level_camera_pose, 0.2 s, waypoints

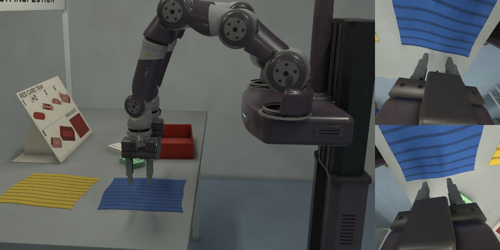R -122 488 1417, 1 100 0, -100 1 5, 46. L -132 488 1199, 0 100 0, 100 0 -4, 46. Base. Camera 580, 0 26 97, 100 -1 0
R470622604501600500400501505046 L467622550500600500600500496046 B500500500

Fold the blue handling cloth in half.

R469631605501600500400501504046 L467631550499600500600501496046
